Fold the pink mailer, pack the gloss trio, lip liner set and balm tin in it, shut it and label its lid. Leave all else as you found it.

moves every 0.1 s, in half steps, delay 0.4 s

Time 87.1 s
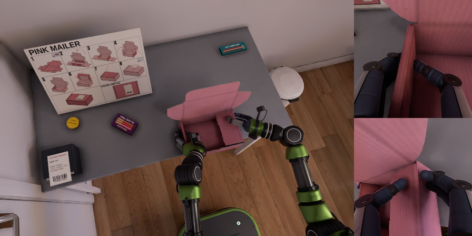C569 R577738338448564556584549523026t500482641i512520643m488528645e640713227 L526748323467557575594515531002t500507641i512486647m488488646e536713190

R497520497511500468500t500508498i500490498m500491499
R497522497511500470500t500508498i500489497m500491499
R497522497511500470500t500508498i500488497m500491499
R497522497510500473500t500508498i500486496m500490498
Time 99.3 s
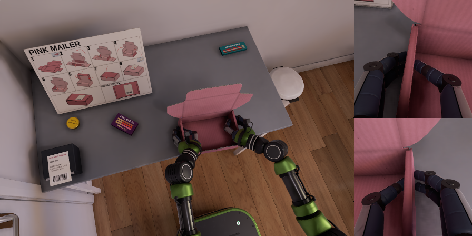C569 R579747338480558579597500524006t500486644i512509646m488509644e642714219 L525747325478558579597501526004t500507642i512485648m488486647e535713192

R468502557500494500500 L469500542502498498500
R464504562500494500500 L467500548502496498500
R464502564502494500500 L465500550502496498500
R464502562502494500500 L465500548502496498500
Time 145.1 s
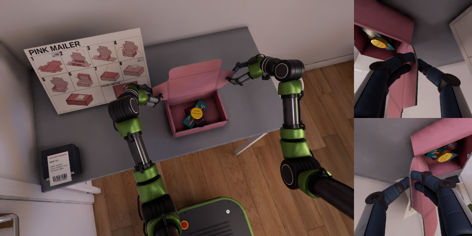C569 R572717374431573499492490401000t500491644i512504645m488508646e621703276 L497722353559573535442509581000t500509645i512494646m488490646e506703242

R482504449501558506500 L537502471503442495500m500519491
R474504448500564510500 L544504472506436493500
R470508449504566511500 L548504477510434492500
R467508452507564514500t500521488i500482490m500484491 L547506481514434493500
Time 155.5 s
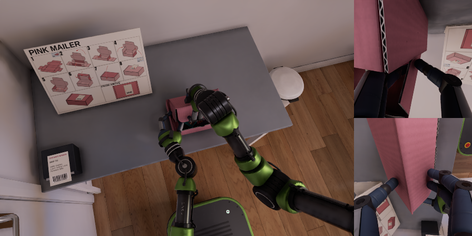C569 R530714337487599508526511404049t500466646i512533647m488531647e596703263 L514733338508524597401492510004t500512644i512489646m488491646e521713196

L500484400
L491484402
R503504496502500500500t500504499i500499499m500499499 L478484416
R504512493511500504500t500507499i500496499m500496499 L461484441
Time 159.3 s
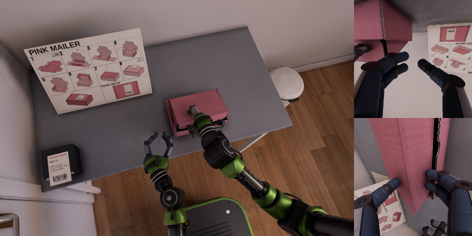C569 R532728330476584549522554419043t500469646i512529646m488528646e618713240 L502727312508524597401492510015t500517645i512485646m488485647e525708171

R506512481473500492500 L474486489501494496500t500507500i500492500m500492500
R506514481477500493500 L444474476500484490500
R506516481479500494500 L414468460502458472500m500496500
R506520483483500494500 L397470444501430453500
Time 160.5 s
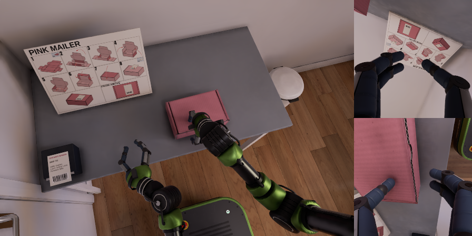C569 R535735322485598515526519405060t500460645i512536646m488537646e611711246 L475721298467528590414531459030t500524646i512477646m488477647e529708171

R542444633463506540500t500505500m500495500 L375504413519460437500
R545450638467506544500i500495500m500495500 L375508413523464435500
R547456638470508549500t500504500i500496500m500495500 L374512417530470433500
R547464632473510552500t500504500i500496500m500495500 L379516424536476434500
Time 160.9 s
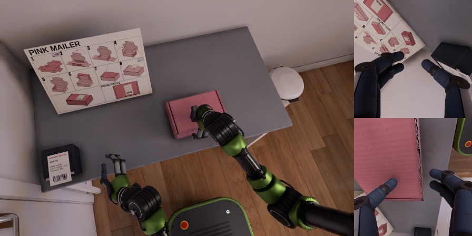C569 R536731329479598505525511404055t500464645i512536646m488537646e609710252 L454721284451539578448559438030t500524646i512477646m488477647e535710180

R542474617479510551500t500504500i500496500m500495500 L392522441536484444500
R535486597487510546500t500504500i500496500m500495500 L412526460529490457500
R524492562492508531500t500504500i500496500m500495500 L444520476519494475500
R514496531t500504500i500496500m500495500
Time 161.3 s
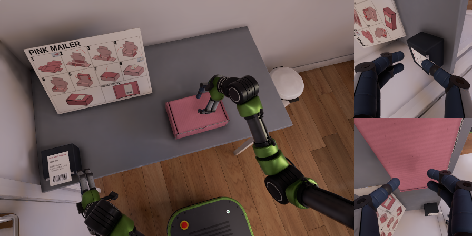C569 R542723350457589487521496402046t500469645i512531646m488532646e608704270 L434723270451548573487579440030t500524646i512477646m488477647e531713197

Rt500504500i500496500m500495500
Rt500504500i500496500m500495500 L498498498500500500500
Rt500504500i500496500m500495500
Ri500496500m500495500
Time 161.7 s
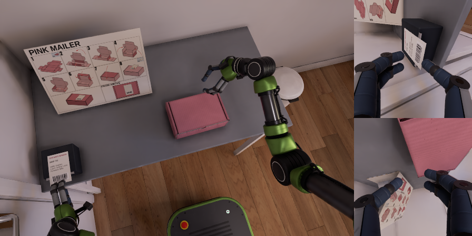C569 R548719367435574481518490402036t500474645i512527646m488526646e613699281 L418727263459547579514588455030t500524646i512477646m488477647e517713204

Rt500503500i500496500m500495500
Rt500503500i500496500m500495500
Rt500503501i500496501m500495500
Rt500503501i500496501m500495500
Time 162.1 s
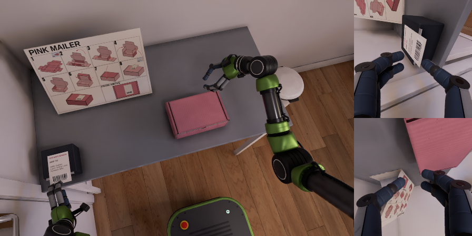C569 R548719369433572481517490402027t500478645i512523646m488521646e613699282 L417727262459546579516589456030t500524646i512477646m488477647e516713204

Rt500504500i500496500m500495500
Rt500505500i500494500m500495500
Rt500505500i500494500m500495500
Rt500505500i500495500m500495500
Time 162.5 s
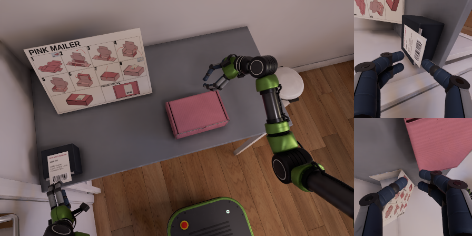C569 R548719369433572481517490402017t500482645i512518646m488514647e613699282 L417727262459546579516589456030t500524646i512477646m488477647e516713204

Rt500505500i500494500m500495500
Rt500505500i500494500m500497500 L502500498
Ri500497500m500499500 L499518506514500503500
Rt500508496i500494497m500493497 L495542513531500508500t500498500i500501500m500502500
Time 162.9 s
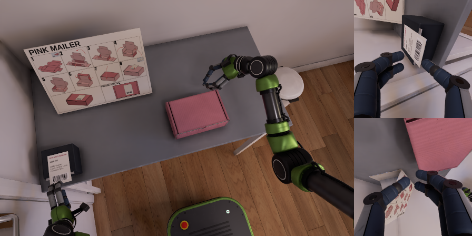C569 R548719369433572481517490402007t500487646i512512647m488509647e613699282 L417727262459546579516589456030t500524646i512477646m488477647e516713204

Rt500516492i500487494m500487494 L492554521542500513500t500497499m500502499
Rt500521487i500482491m500482491 L489550524542500513500t500499500i500500501m500501500
Rt500514493i500489495m500488494 L488536528534500511500t500497499i500502499m500503499
Rt500506497i500495498m500494497 L486522530525498507500t500500501i500501500m500500501
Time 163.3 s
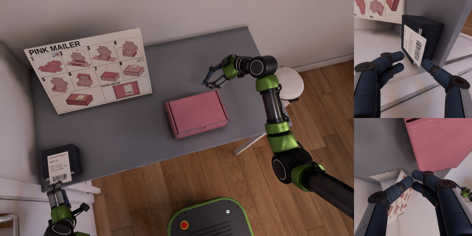C569 R548719369433572481517490402000t500493646i512506647m488505647e613699282 L417727263459545579515589457030t500524646i512477646m488477647e516713204

Rt500499501i500501501m500500499 L489512524515498505500t500496500i500505500m500504500
Rt500498501i500502501m500501500 L493504515t500496500m500504500
Lt500495500i500504500m500505500
Lt500496500i500505500m500505500
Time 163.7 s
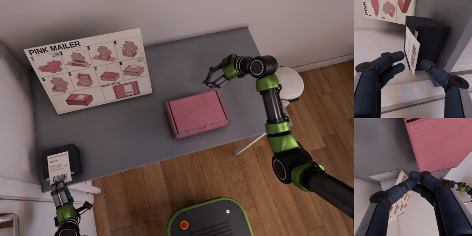C569 R548719369433572481517490402000t500498643i512502645m488501645e613699282 L415735267458524587510597478026t500522645i512477647m488479646e521713203

Lt500496500i500505500m500505500
Lt500495500i500505500m500505500
Li500505500m500505500
Lt500496500i500505500m500505500
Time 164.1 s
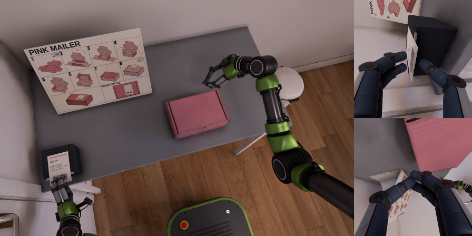C569 R548719369433572481517490402000t500495644i512504646m488503646e613699282 L413737270456517588508598484018t500517645i512482647m488483646e520713203

Lt500495500i500505500m500505500
Li500505500m500505500
Lt500495500i500505500m500505500
Lt500499499i500501499m500502499
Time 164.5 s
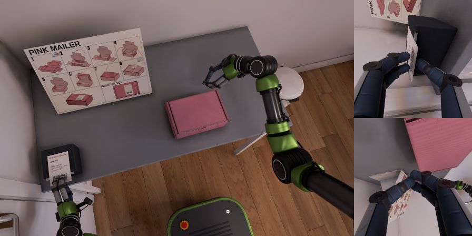C569 R548719369433572481517490402000t500495644i512504646m488503646e613699282 L413737270456517588508598484007t500512645i512487647m488488647e520713203

Lt500493496i500505497m500506497
Lt500487493i500509495m500510495
Lt500485492i500511495m500512494
hold
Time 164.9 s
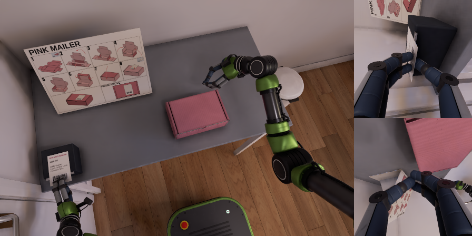C569 R548719369433572481517490402000t500495644i512504646m488503646e613699282 L413737270456517588508598484000t500509646i512492647m488492647e520713203

hold
hold
Lt500487494
hold
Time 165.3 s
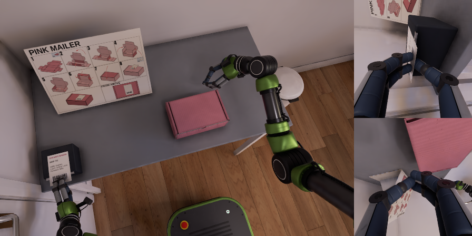C569 R548719369433572481517490402000t500495644i512504646m488503646e613699282 L413737270456517588508599484000t500507645i512493646m488493646e520713203

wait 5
L514488472496500499500
L526476450493500496500
L537462428487500495500
L538450424487500495500
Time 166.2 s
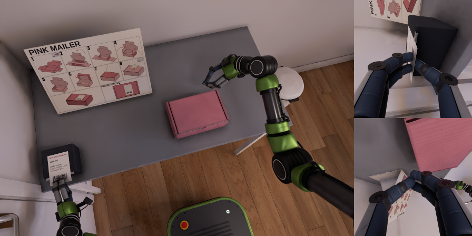C569 R548719369433572481517490402000t500495644i512504646m488503646e613699282 L413737270456517588507599485000t500506644i512493646m488493646e520713203

L532438435488502498500
L531430449490502498500
L537414471
L548406493
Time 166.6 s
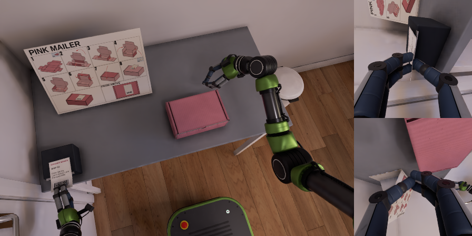C569 R548719369433572481517490402000t500495644i512504646m488503646e613699282 L417733263457522587509598480000t500506644i512493646m488494646e523713202

L570416528
L588436561500500500500
Rm500499500 L599460585500500500500
L605478595
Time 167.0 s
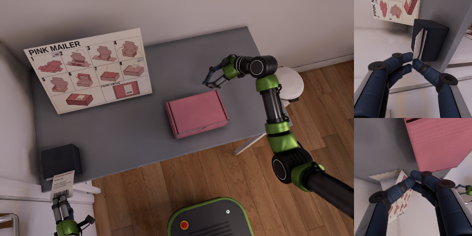C569 R548719369433572481517490402000t500495644i512504646m488503646e613699282 L422722255458527586511596475000t500506644i512493646m488494646e526713202

L609490596498500500500
Ri500499499 L612494592
L615496587
L618498583
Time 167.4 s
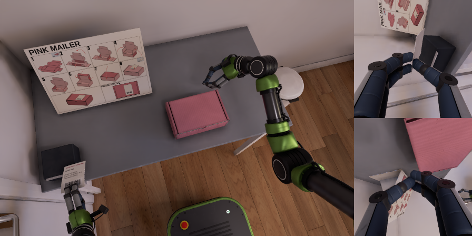C569 R548719369433572481517490402000t500495644i512504646m488503646e613699282 L436712265457528586511596474000t500506644i512493646m488494646e533713200

Rt500501500m500498499 L621498580498500500500
L623500576
L626500575
L626502575
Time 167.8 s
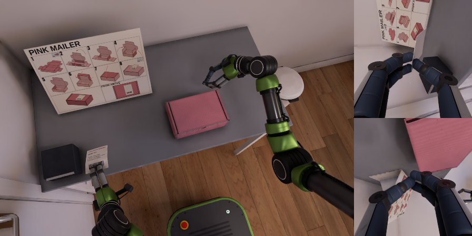C569 R548719369433572481517490402000t500495644i512504646m488503646e613699282 L454711280457529585511596473000t500506644i512493646m488494646e540711190

L626500575498502498500
L626500575
L628500575
L628500575498500500500i500511495m500512494
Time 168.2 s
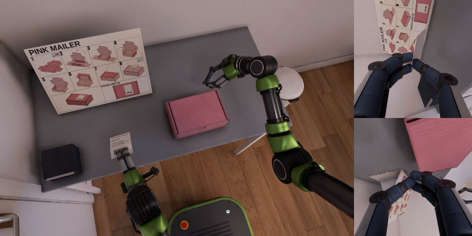C569 R548719369433572481517490402000t500495644i512504646m488503646e613699282 L474711293456530584511595472000t500506644i512493646m488494646e535710180

L628500575
Rm500499500 L626500575498500500500
L626500573
L626500573496502497500
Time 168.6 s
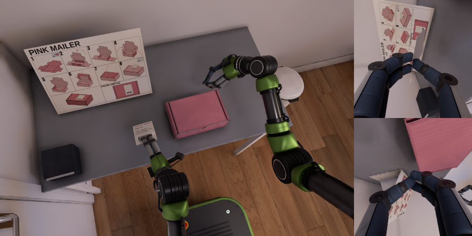C569 R548719369433572481517490402000t500495644i512504646m488503646e613699282 L494712306456531584512595471000t500506644i512493646m488494646e524711183

L626500575
L625502576
L619504575
Rm500498499 L614506574
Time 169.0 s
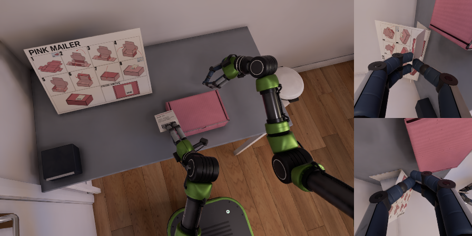C569 R548719369433572481517490402000t500495644i512504646m488503647e613699282 L515712318455532584512595470000t500506644i512493646m488494646e521713198

L596508569
L580510559
L549508539
L525502519
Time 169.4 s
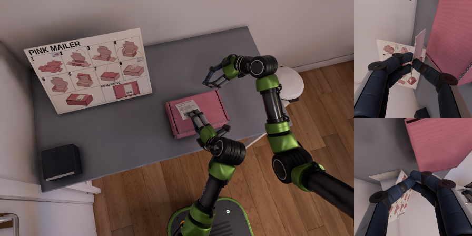C569 R548719369433572481517490402000t500495645i512504646m488503647e613699282 L535713331456533583513594469000t500506644i512493646m488494646e526713215

hold
hold
Rm500499499
hold
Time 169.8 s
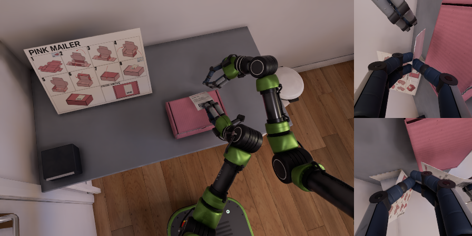C569 R548719369433572481517490402000t500495645i512504646m488503646e613699282 L547714340456534583513594469000t500506644i512493646m488494646e533710226

hold
hold
L498500498
L496500497
hold
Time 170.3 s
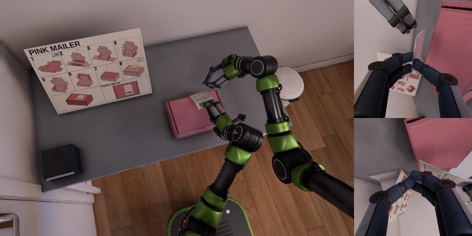C569 R548719369433572481517490402000t500495645i512504646m488503646e613699282 L547714340457534584513594469000t500506644i512493646m488494646e534710227

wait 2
Rm500498500 L499514496492500498500
L499530494487500495500
L500540492479500494500
R497502493500500502500m500498499 L502540490477500493500
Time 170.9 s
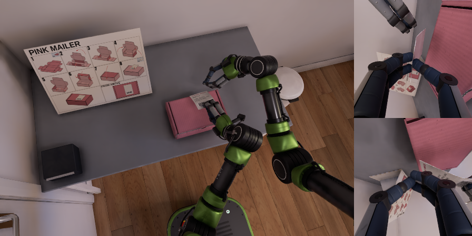C569 R548719369433572481517490402000t500495644i512504646m488503646e613699282 L547715340457534584513594469000t500506644i512493646m488494646e533710227

R488514477498498508500 L503538486475500493500
R479530455497496516500 L503536486477500493500
R470544439494496521500i500499500m500499499 L503534484481498494500
R466548434493496525500 L503532484485500495500
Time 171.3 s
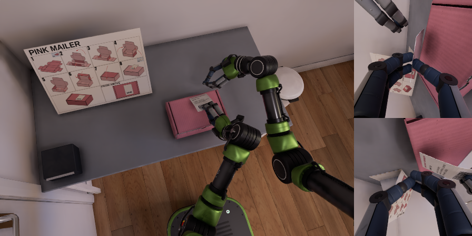C569 R548719369433572481517490402000t500495645i512504646m488503647e613699282 L547719340457541581515591462000t500506644i512493646m488494646e533709227

R473544443494496521500 L505522487491500496500
R480540457497498516500
R489534473
R495532483499500504500
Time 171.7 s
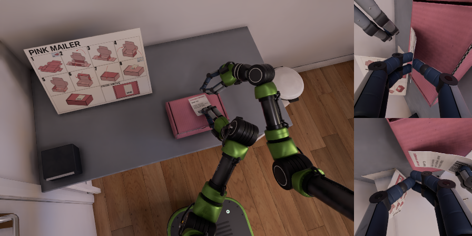C569 R545724362428566479519489402000t500495645i512504646m488503646e614702277 L548726338459552575518585451000t500506644i512493646m488494646e534709230

R500528492
R502526492 Lt500491496i500509496m500509496
R503524495 L498498500t500497499i500503499m500503499
L498494502t500501500i500499500m500499500
